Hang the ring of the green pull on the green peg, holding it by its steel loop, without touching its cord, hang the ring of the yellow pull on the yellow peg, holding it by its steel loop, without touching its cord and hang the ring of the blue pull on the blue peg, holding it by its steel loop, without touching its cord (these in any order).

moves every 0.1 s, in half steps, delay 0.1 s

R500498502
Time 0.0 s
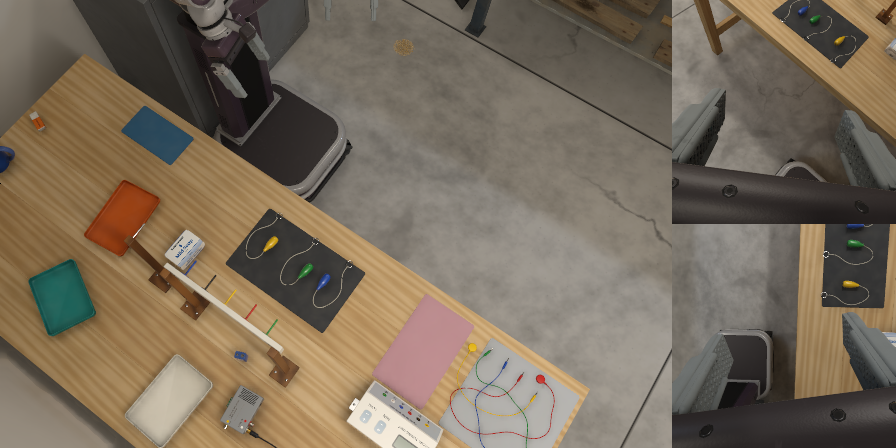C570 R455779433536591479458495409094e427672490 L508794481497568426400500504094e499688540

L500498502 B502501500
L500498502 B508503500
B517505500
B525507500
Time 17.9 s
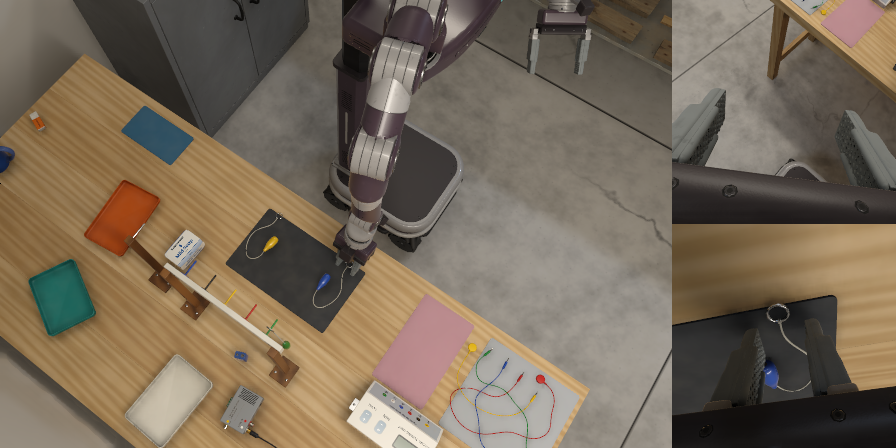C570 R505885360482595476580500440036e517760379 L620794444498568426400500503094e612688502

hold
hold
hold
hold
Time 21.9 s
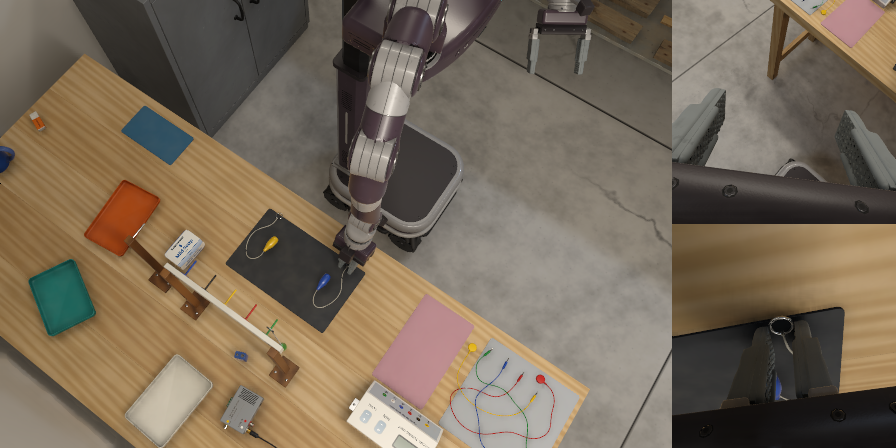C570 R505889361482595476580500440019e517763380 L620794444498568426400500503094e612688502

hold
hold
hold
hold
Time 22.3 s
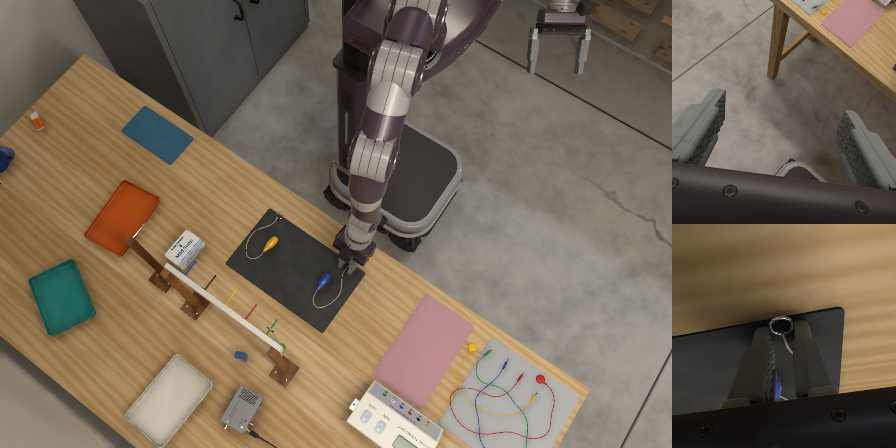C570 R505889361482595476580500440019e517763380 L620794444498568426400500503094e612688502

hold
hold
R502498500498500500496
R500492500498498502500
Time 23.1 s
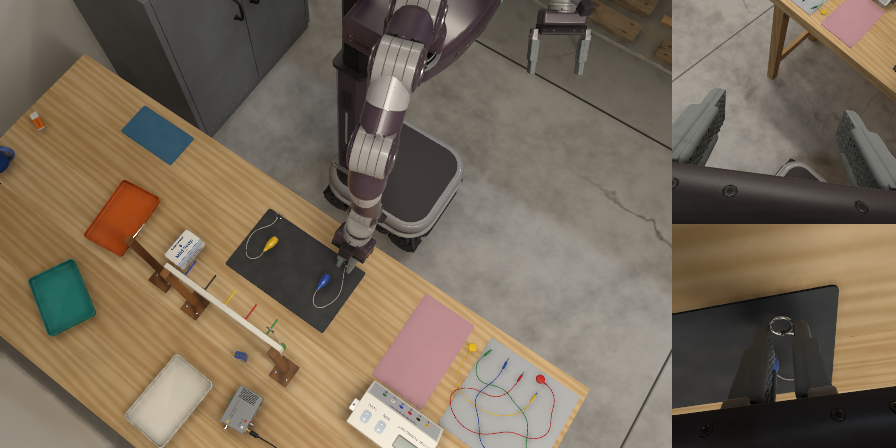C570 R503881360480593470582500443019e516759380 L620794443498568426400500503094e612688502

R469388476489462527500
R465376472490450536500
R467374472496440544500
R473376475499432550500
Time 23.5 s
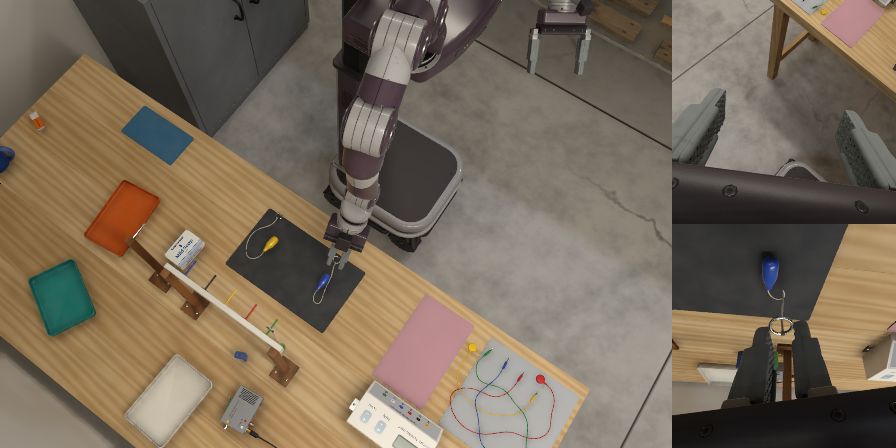C570 R497857354473585455594515471019e514740382 L620794443498568426400500503094e612688502

R483376483503428556500
R492378492505428560500
R496388498505432562500
R496402502505436566500
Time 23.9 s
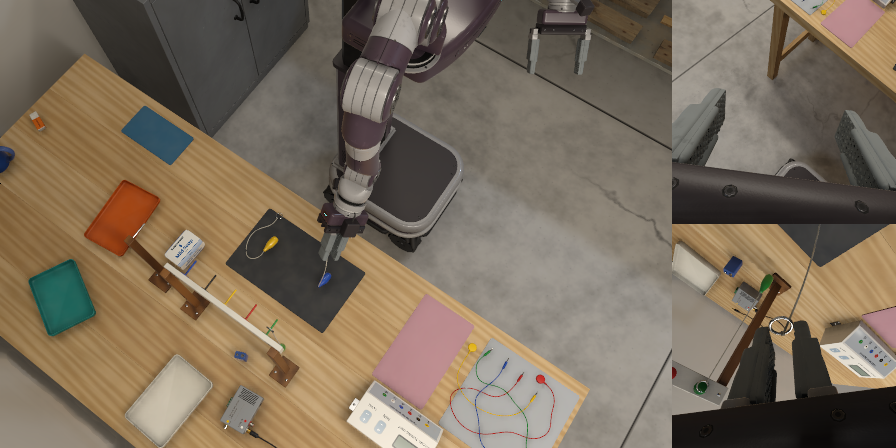C570 R493830351467574441582553521019e514720388 L620794444498568426400500503094e612688502

R480424507506442570500
R458446508508450573500
R426472504512460575500
R396488497516468577500
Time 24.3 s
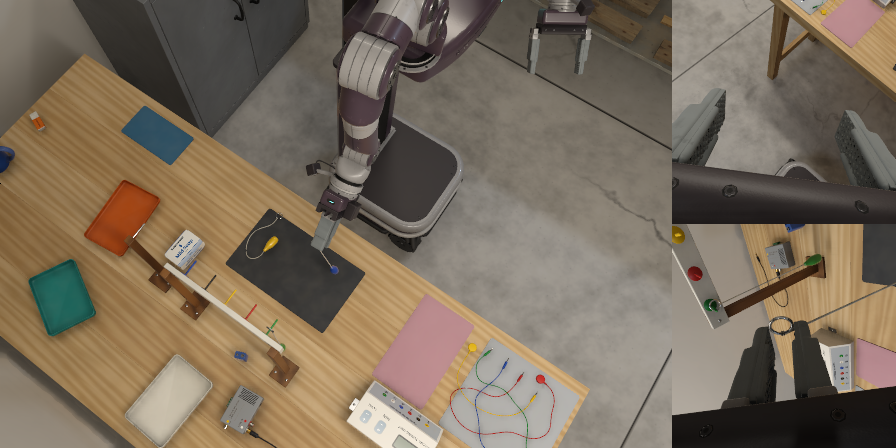C570 R487816352460560430532580550019e513712394 L620794444498568426400500503094e612688502

R373500485520474577500
R359502477524480575500
R355504478530484574500
R361504485535488566500
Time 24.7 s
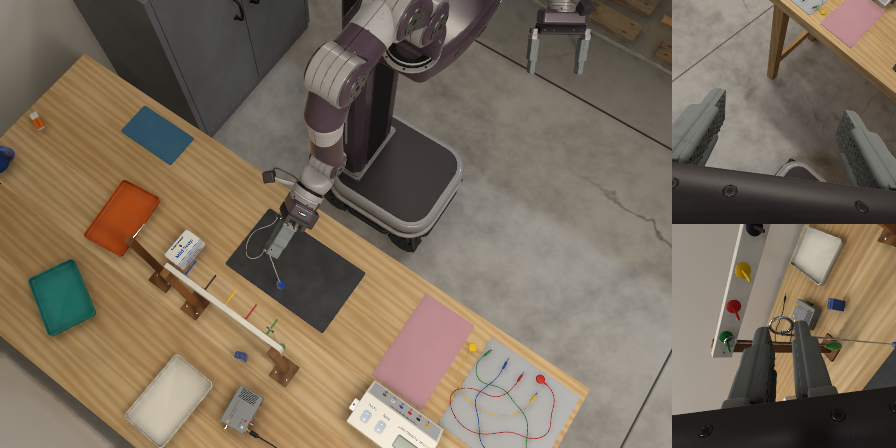C570 R459817347445545430476572565019e500721397 L620794443498568426400500503094e612688502

R374504495533492554500
R396504507530496538500
R419506510523498525500
R445506509513500515500
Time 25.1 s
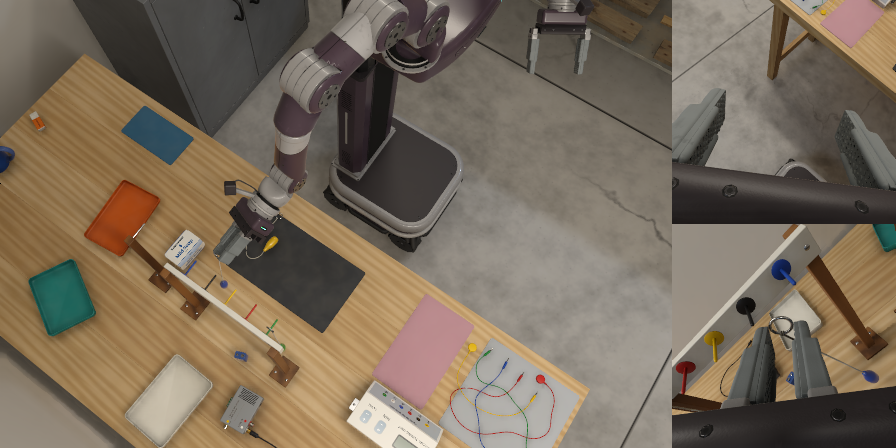C570 R434819346435539435451543576019e489729400 L620794444498568426400500503094e612688502

R468504506506502508500
R486502503
R496498502502502500500
hold
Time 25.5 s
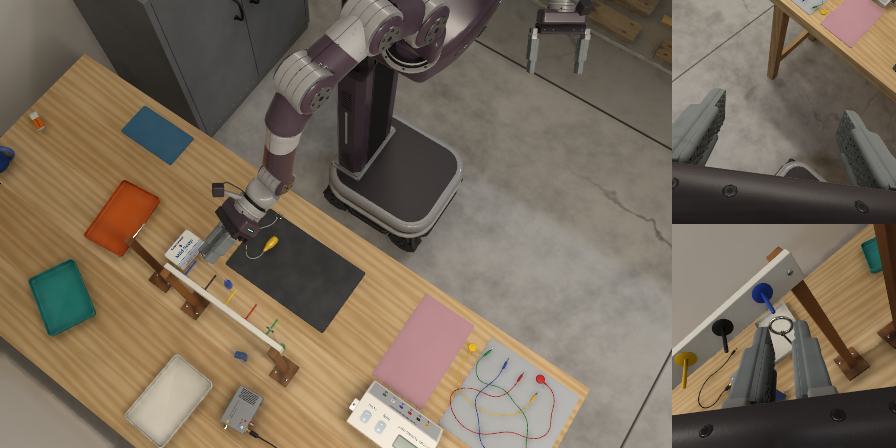C570 R427820347432539437449537578019e486733401 L620794444498568426400500503094e612688502

R502496502500500500500
hold
hold
hold
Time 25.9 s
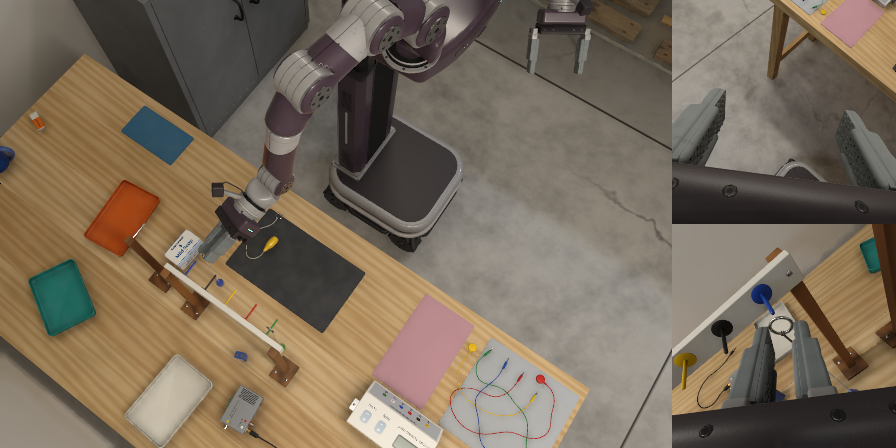C570 R427820347432539438449537578019e486732401 L620794444498568426400500503094e612688502

hold
hold
R500498498
R498498494
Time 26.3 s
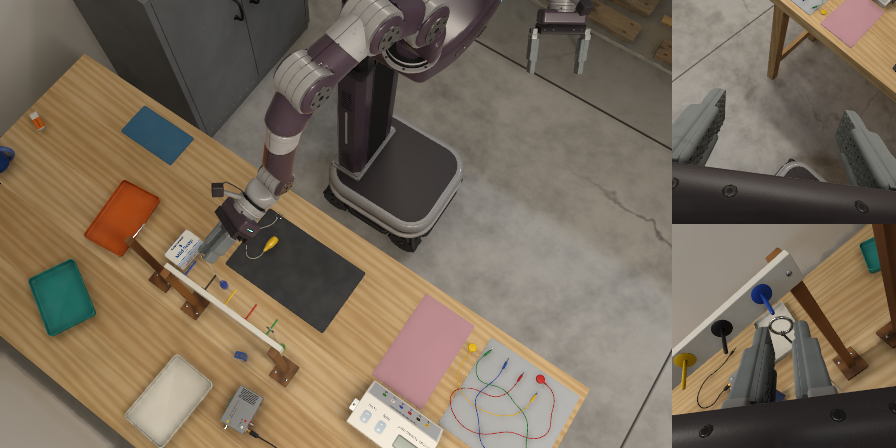C570 R427820347432539438449537578019e486732401 L620794444498568426400500503094e612688502

R493498488
R489498483
R489498481
R489498481
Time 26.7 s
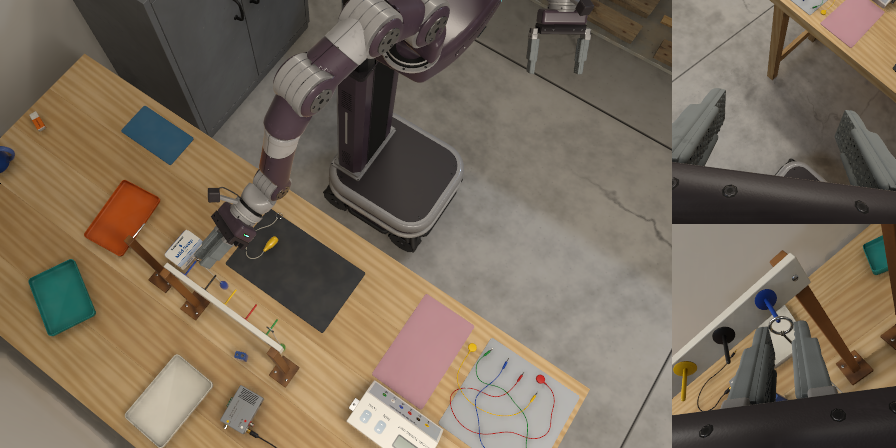C570 R425820344432539438449537578019e486734400 L620794444498568426400500503094e612688502

R487498483
R489500485
R493500488
R496504492
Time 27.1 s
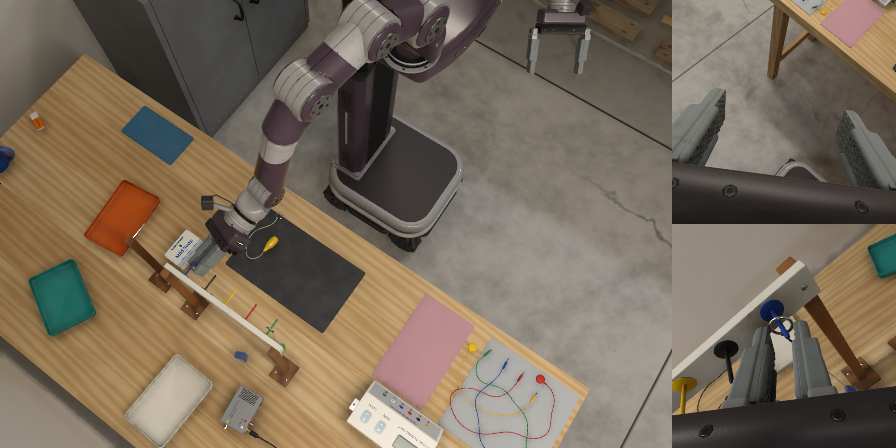C570 R422821340432539438449537578019e485736399 L620794444498568426400500503094e612688502

R498502496
hold
hold
hold
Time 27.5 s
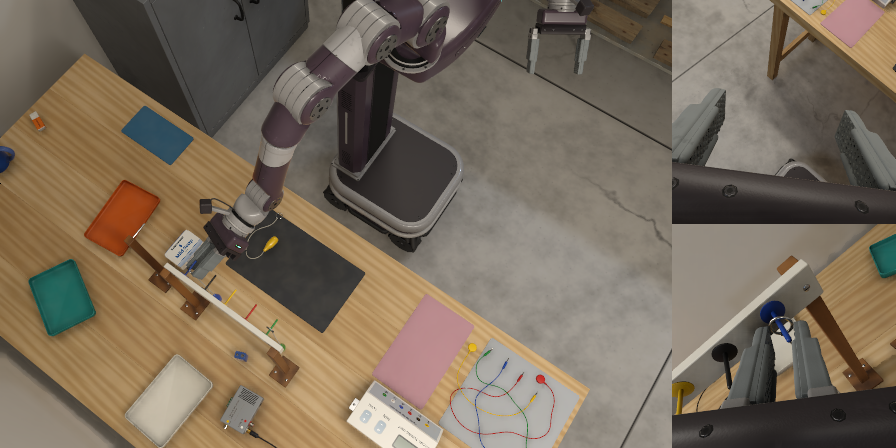C570 R421822339432539438449537578019e485737398 L620794444498568426400500503094e612688502

R502498502
hold
hold
hold
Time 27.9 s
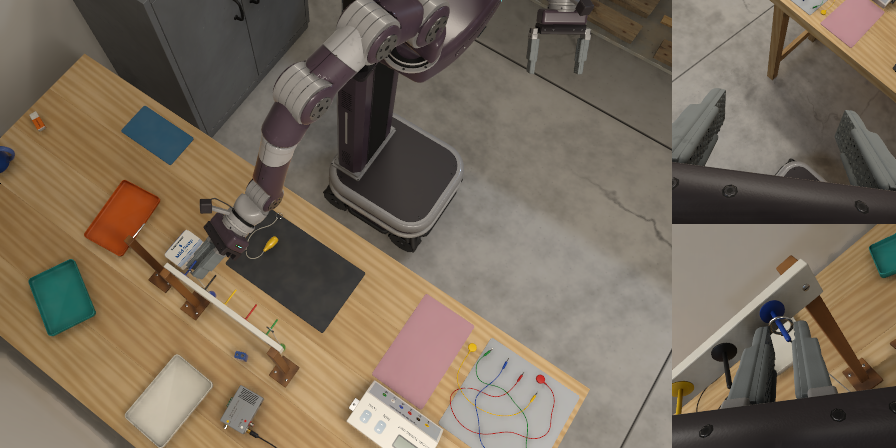C570 R421822339432539438449537578019e485738398 L620794444498568426400500503094e612688502

hold
R502498502500500500517
hold
hold
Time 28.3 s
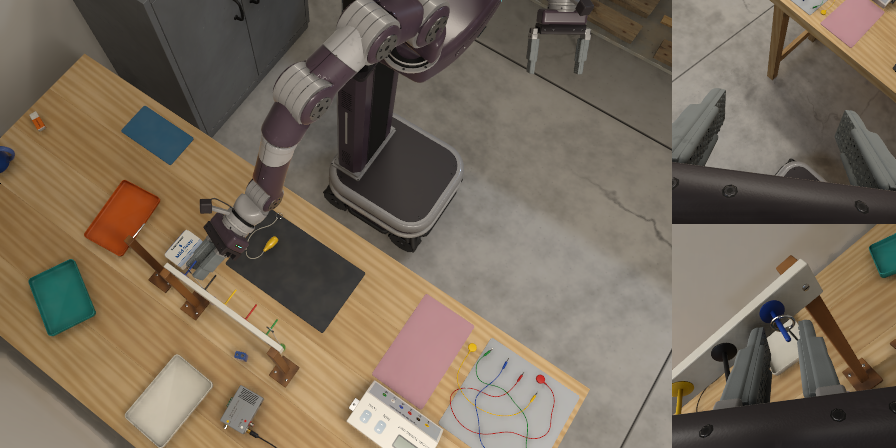C570 R421822339432539438449537578036e485738398 L620794444498568426400500503094e612688502

hold
hold
hold
hold
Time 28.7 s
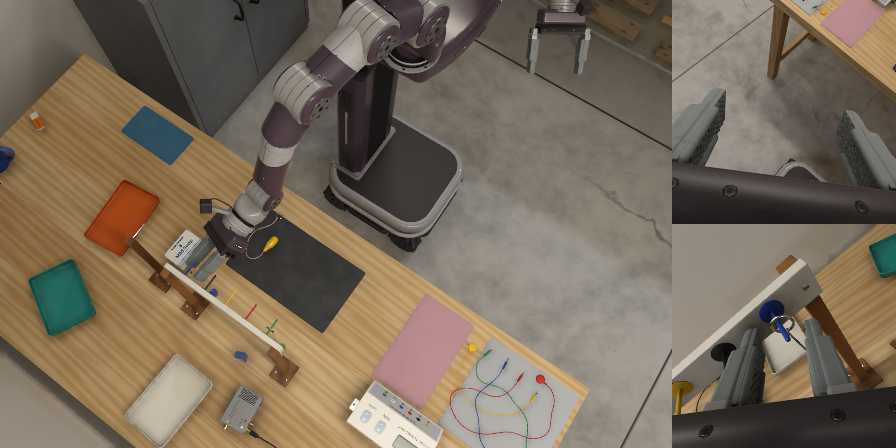C570 R421822339432539438449537578036e485738398 L620794444498568426400500503094e612688502

R506496504
R510496509
R517498521500502500500
R524500535498502498500
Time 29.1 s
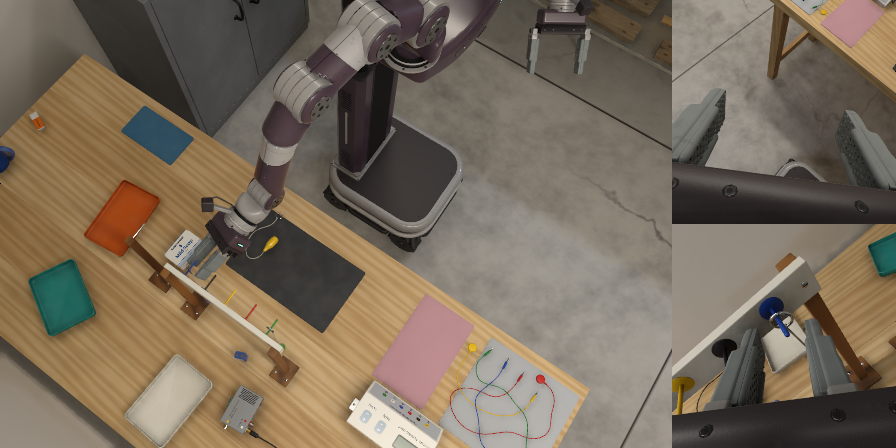C570 R423822340432539438449537578036e485737399 L620794444498568426400500503094e612688502

R534504544495506490500
R538512548489510479500
R536526546478516461500
R536542544469524442500
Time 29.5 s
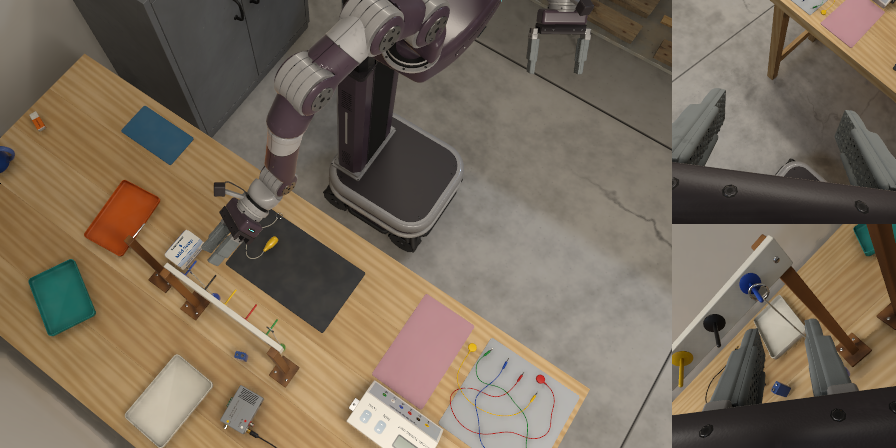C570 R430824349433543439459547578036e486733400 L620794444498568426400500503094e612688502

R540556546466534430500
R541568552464542422500
R543576558466550418500
R543580560470556418500
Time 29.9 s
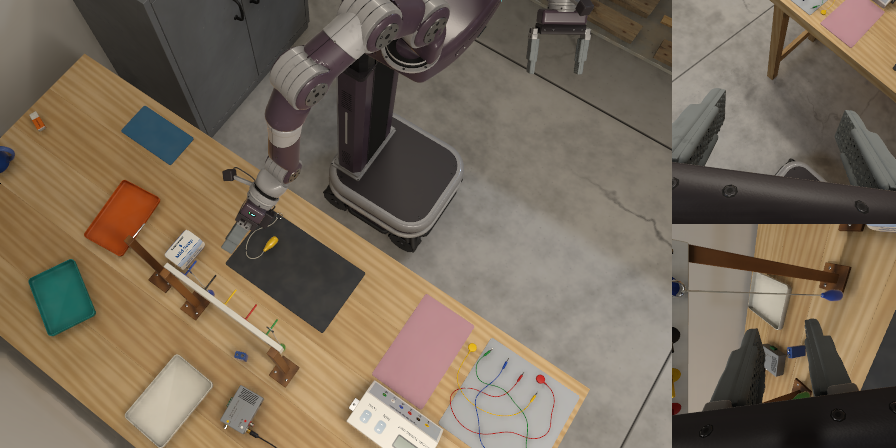C570 R438837360445560442513575565036e484734404 L620794444498568426400500503094e612688502

R541580562474560421500
R539584562476566423500
R535582562482572429500
R535584564486578431500e474542507 Le500500502
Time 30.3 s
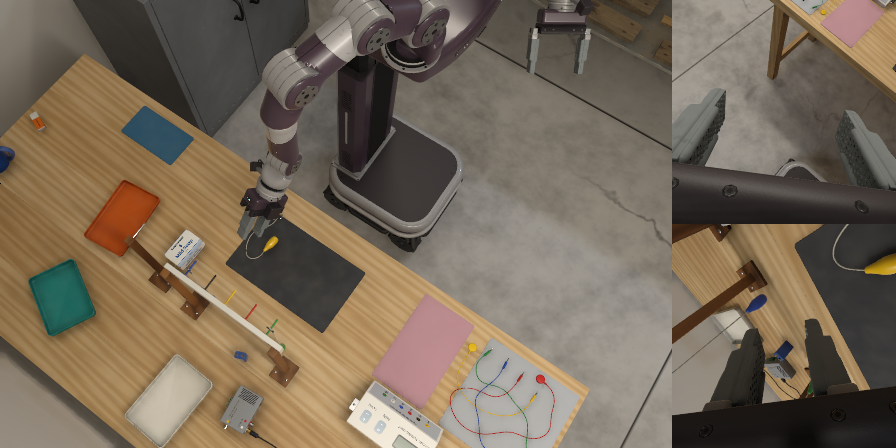C570 R447855373460578452577557529036e480740407 L620794444498568426400500503094e612688502

R535586566489582435500
R533586566495584440500
R529578560499580450500
R527570555500572460500
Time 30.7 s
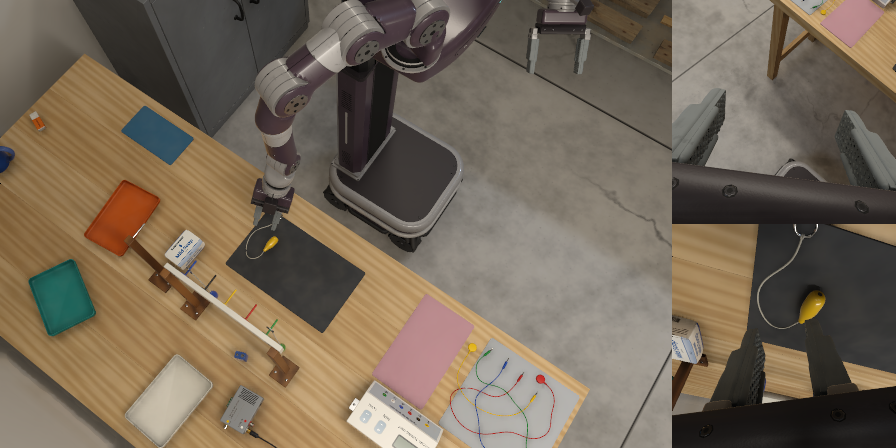C570 R454874386475591467594516471036e475750409 L620794444498568426400500503094e612688502

R522552543501552474500
R515534529503532484500
R509520518502518492500
R506508508
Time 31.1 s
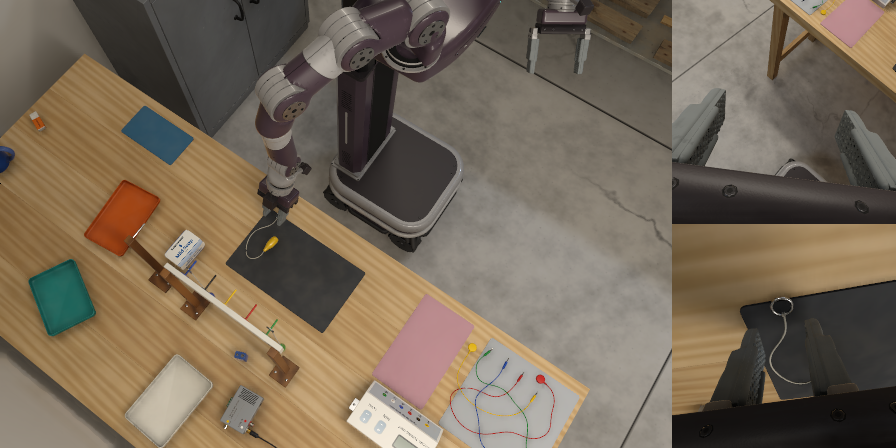C570 R458885394481595475580500440036e474759412 L620794444498568426400500503094e612688502

R504502504
hold
hold
hold
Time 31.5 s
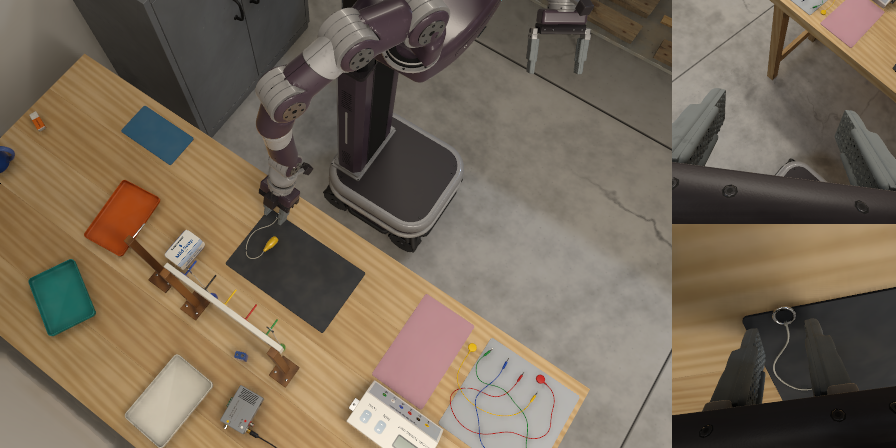C570 R458886395481595476579500439036e474760412 L620794444498568426400500503094e612688502

hold
hold
hold
hold
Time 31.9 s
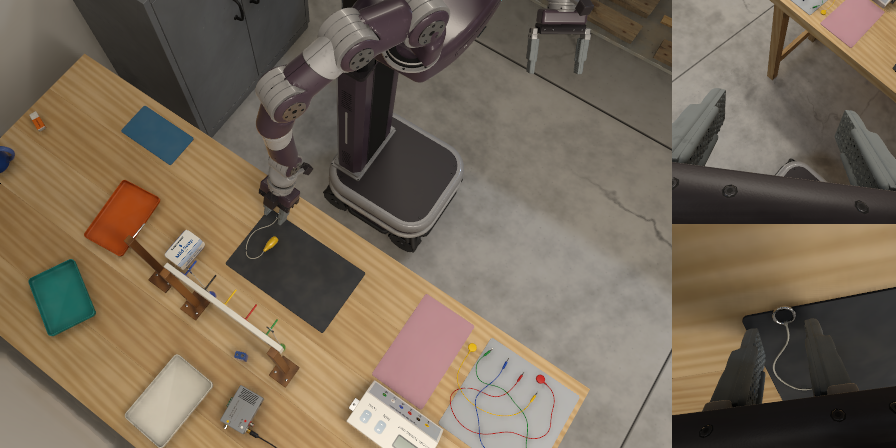C570 R458885395481595476579500439036e474760412 L620794444498568426400500503094e612688502

hold
hold
hold
hold
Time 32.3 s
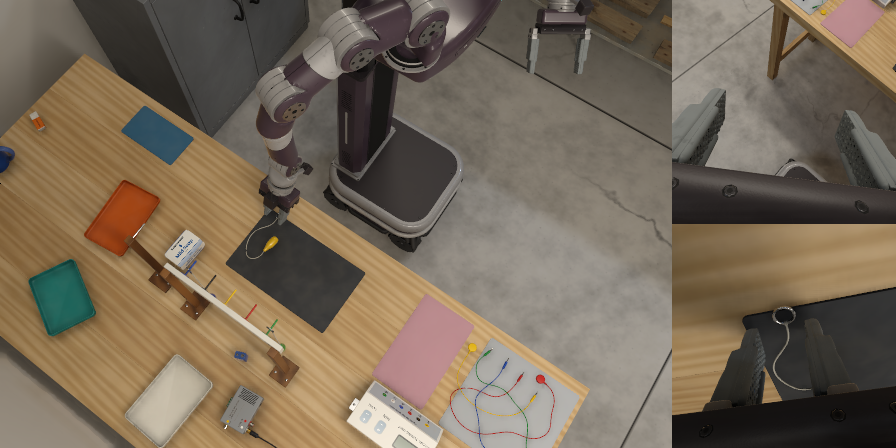C570 R458885395481595476579500439036e474760412 L620794444498568426400500503094e612688502

hold
hold
hold
hold
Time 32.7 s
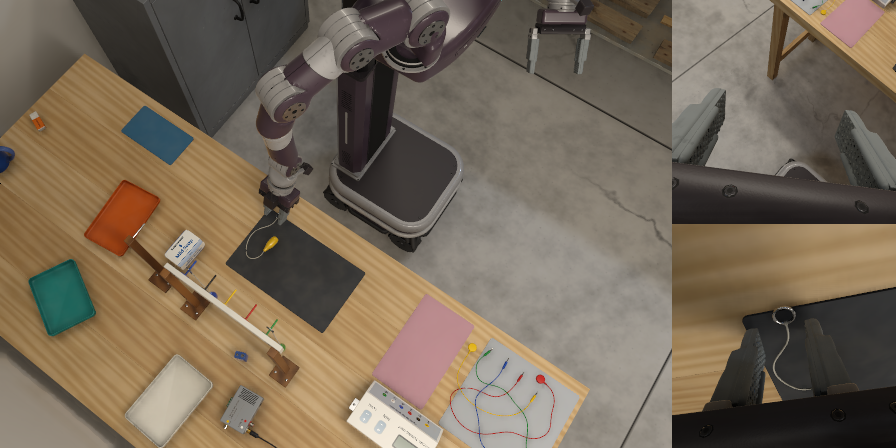C570 R458885395481595476579500439036e474760412 L620794444498568426400500503094e612688502

hold
hold
R504504498498500500495
R506510496498500500489
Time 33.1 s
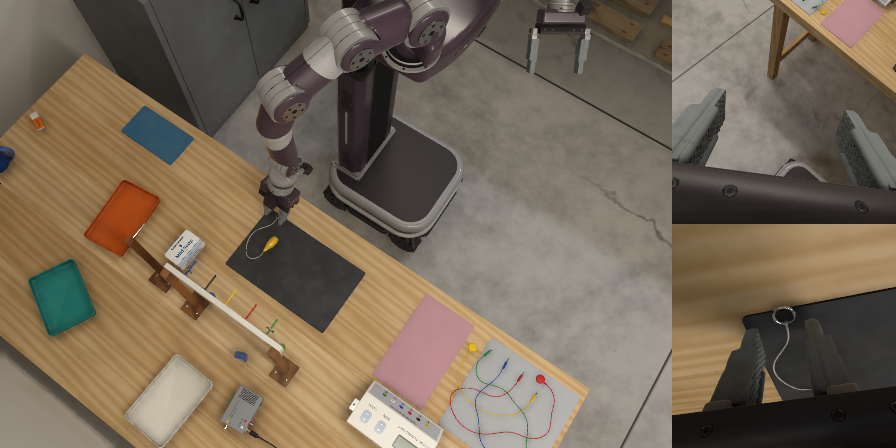C570 R458886395481595476579500439036e474760412 L620794444498568426400500503094e612688502

R504510496
R502506498500500500500
hold
R502500502
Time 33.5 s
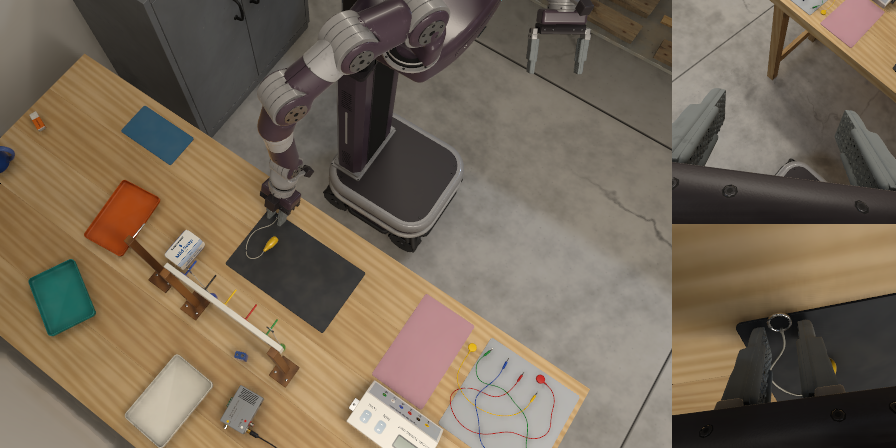C570 R459888394482595475580500439025e474763412 L620794444498568426400500503094e612688502

hold
hold
hold
hold
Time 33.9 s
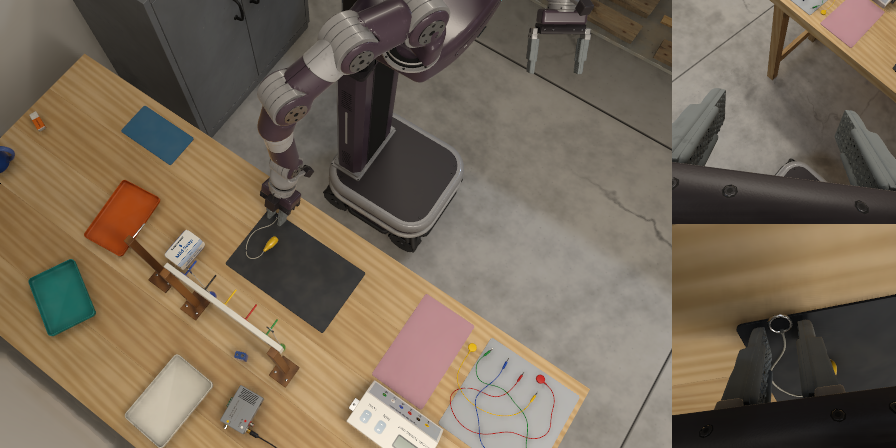C570 R459888394482595475580500439025e474763412 L620794444498568426400500503094e612688502

hold
hold
hold
hold
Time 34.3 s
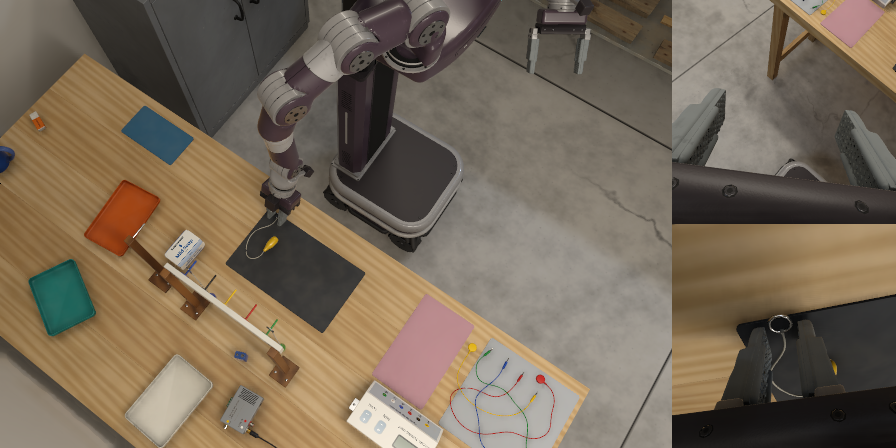C570 R459888394482595475580500439025e474763412 L620794444498568426400500503094e612688502

hold
hold
hold
R500500502500500500496
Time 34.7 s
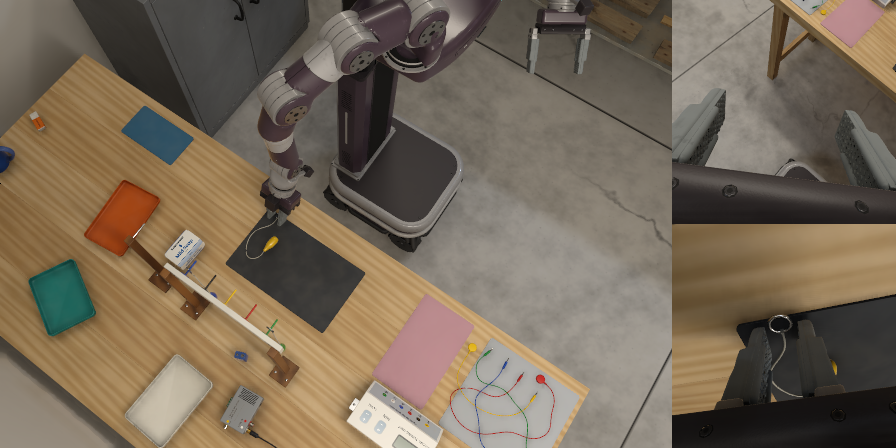C570 R459888394482595475580500439025e474763412 L620794444498568426400500503094e612688502

R500502502
R500502500
R502500500
hold
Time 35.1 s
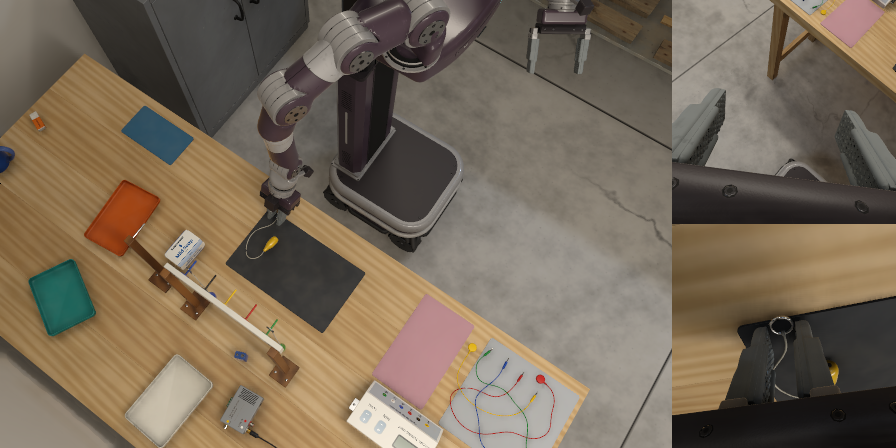C570 R458889395482595475579500439021e474763412 L620794444498568426400500503094e612688502

hold
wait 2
R502500500500500500497
hold
hold
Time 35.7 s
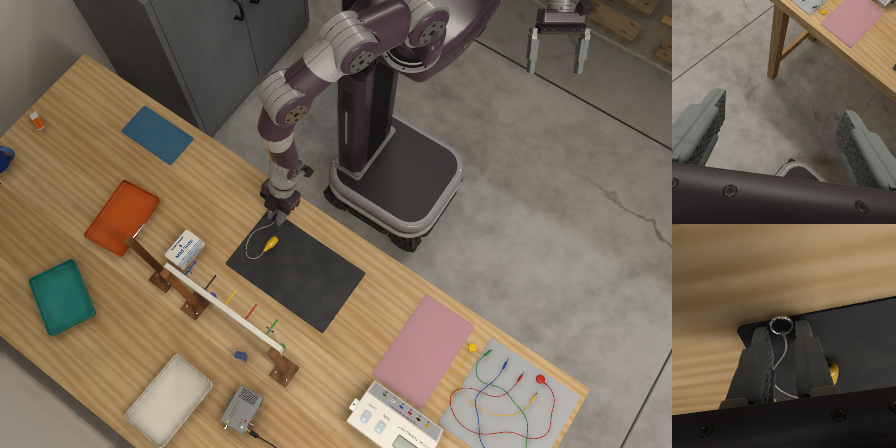C570 R458889394482595475579500439020e474763412 L620794444498568426400500503094e611688502

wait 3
R500496500500500502496
R500490498498500502500
R502472494496498506505
R503452490493494512500
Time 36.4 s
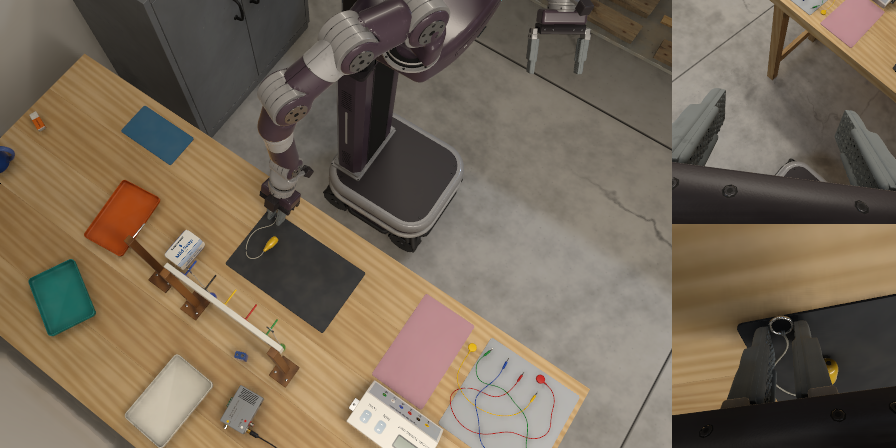C570 R458888394481595475579500439019e474763412 L620794444498568426400500503094e611688502

R501426478493484518500
R500404466493472526500
R500386456496460532500
R503380450502448538500
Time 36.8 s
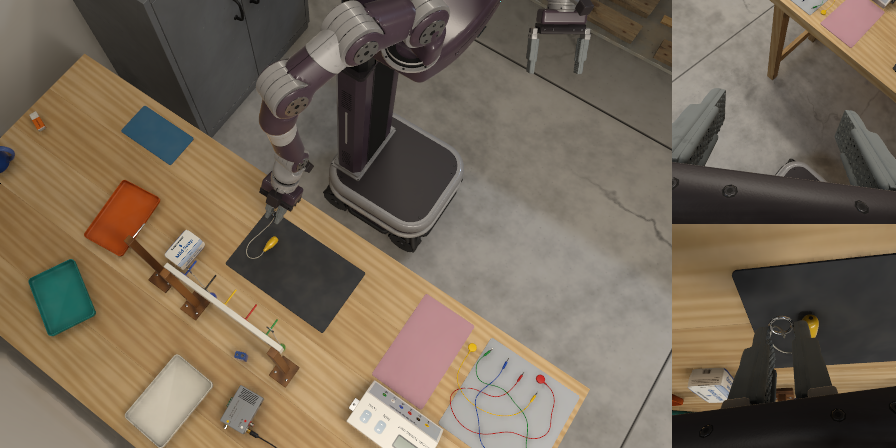C570 R458873390472590468586508449019e476750409 L620794444498568426400500503094e612688502

R503376450506440544500
R504374456509436551500
R506378470513438553500
R507380480515440555500
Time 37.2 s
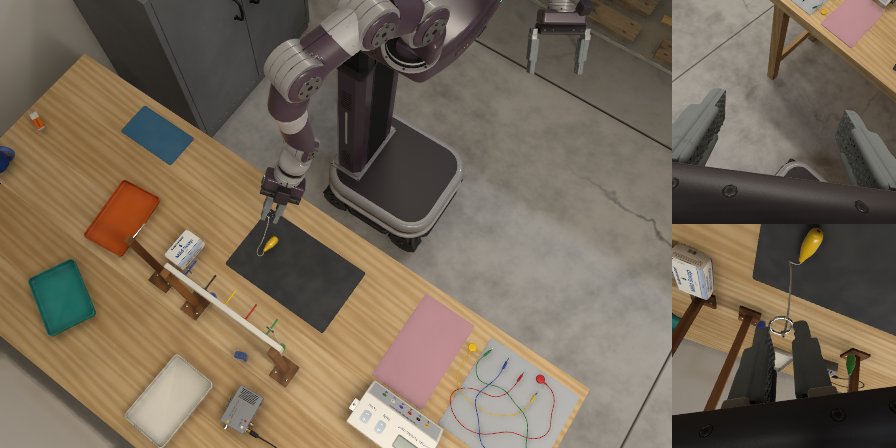C570 R458847380461581457592538489019e483730406 L620794444498568426400500503094e611688502

R507388486517442559500
R507404490519446559500
R505424480521448561500
R504446466523448563500
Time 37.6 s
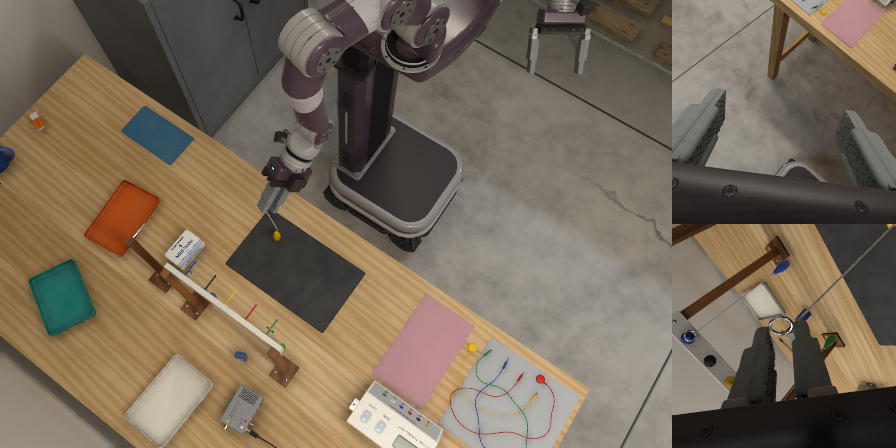C570 R459823376450569448564570531019e490714409 L620794444498568426400500503094e611688502

R499470444525448565500
R492488425525450565500
R479498407525452567500
R467502394527454567500
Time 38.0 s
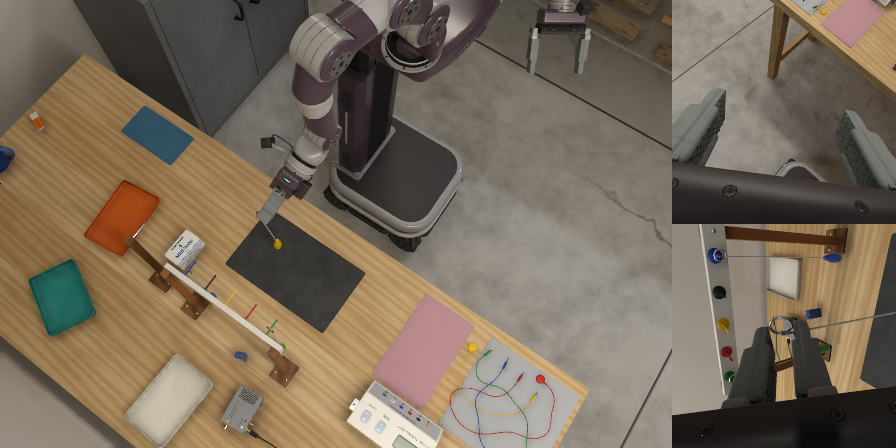C570 R458816365443554438510579560019e494715404 L620794444498568426400500503094e611688502

R465502394527458561500
R473502402527464555500
R482504415526468547500
R492506431524474537500
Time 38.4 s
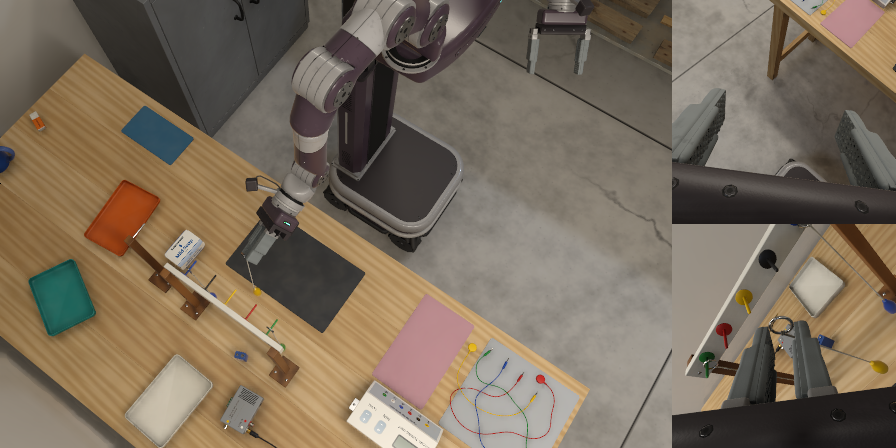C570 R451818343442541429456558569019e495726396 L620794443498568426400500503094e612688502

R498506454517484523500
R501506472509490513500
R501504486504494506500
hold
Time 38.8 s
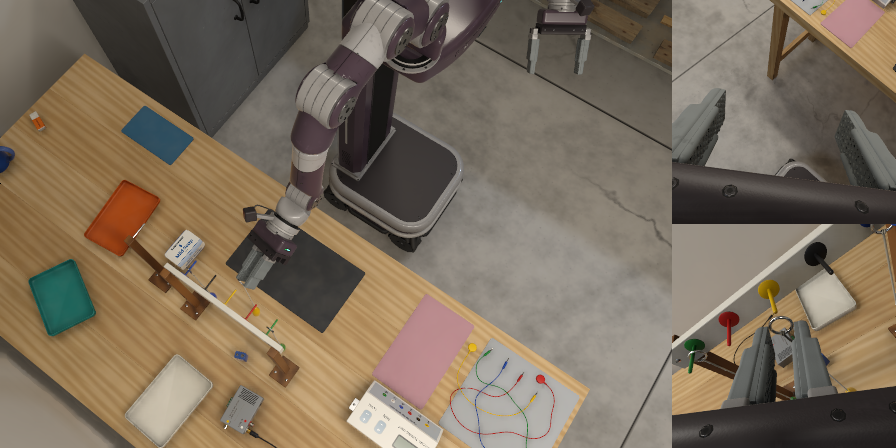C570 R449820331444539427437538568019e496731392 L620794444498568426400500503094e612688502

hold
hold
hold
hold
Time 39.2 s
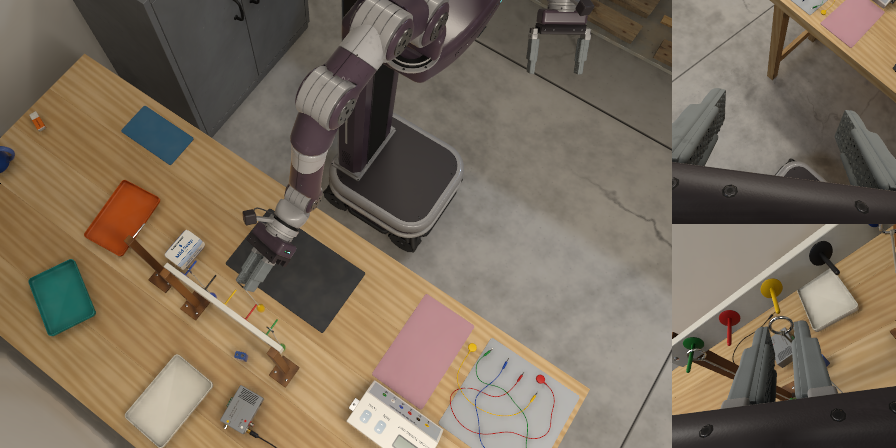C570 R449820331445539426436537568019e495731392 L620794444498568426400500503094e612688502

R498498498
R494498496
R490498491
R489496487
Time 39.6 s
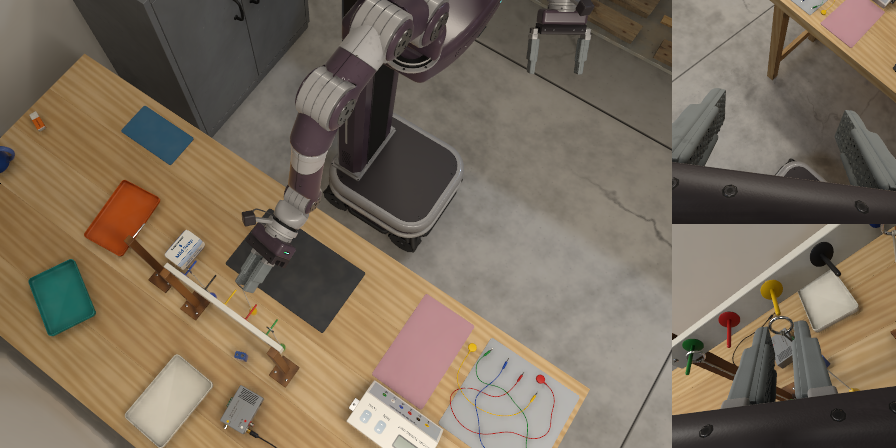C570 R449820330445539426436537568019e495732392 L620794444498568426400500503094e612688502

R489498483
R489498483
R489500483
R489500485
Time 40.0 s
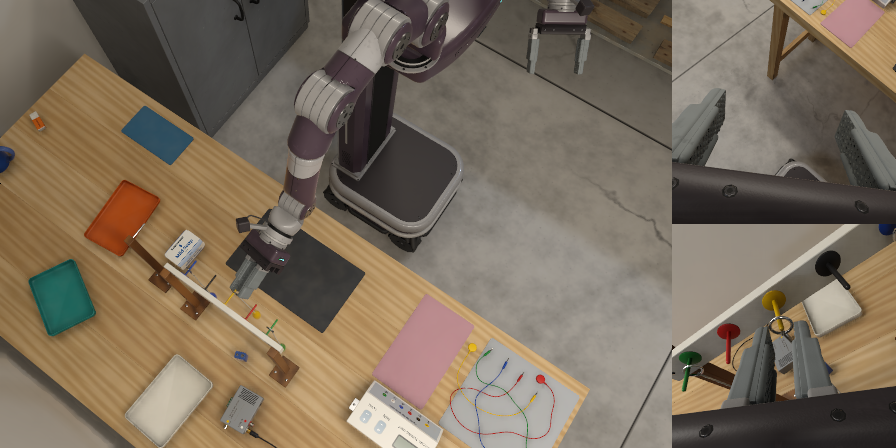C570 R446821326445539426436537568019e495734391 L620794444498568426400500503094e612688502

R493502490
R496502494
R498502498
hold
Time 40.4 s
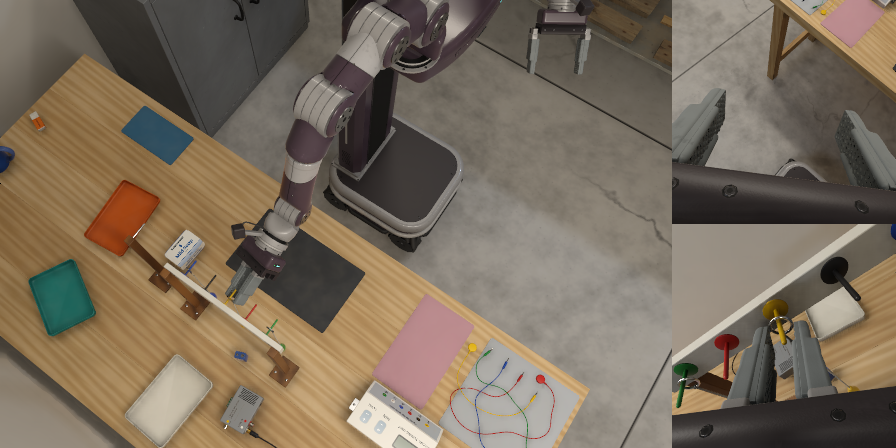C570 R444822323445539426436537568019e494736391 L620794444498568426400500503094e612688502

R502498502
hold
hold
hold
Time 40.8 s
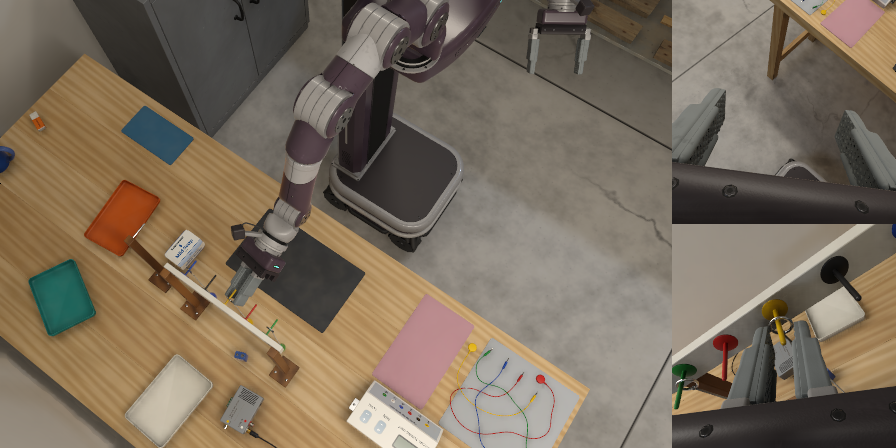C570 R443822323445539426436537568019e494736390 L620794444498568426400500503094e612688502

hold
hold
R502498502500500500517
hold
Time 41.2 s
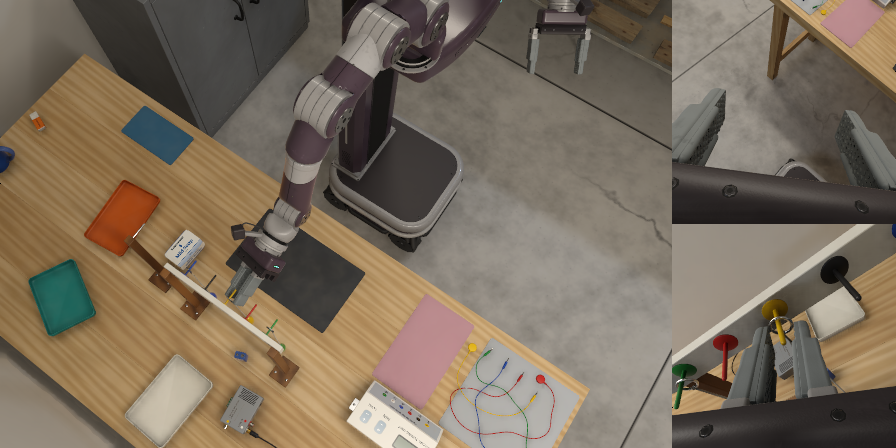C570 R443822323445539426436537568019e494736390 L620794444498568426400500503094e612688502

hold
hold
hold
R504498508
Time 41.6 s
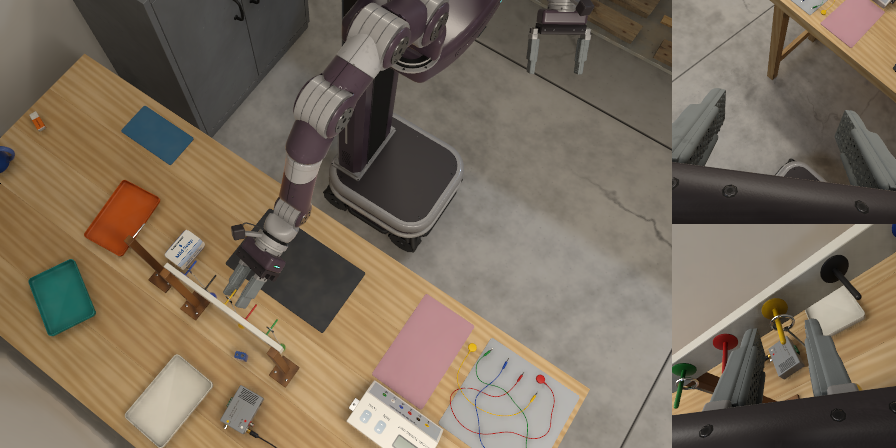C570 R444822323445539426436537568036e494736390 L620794444498568426400500503094e612688502

R511496519
R526494535
R541492556500500500540
R554482573500500500540
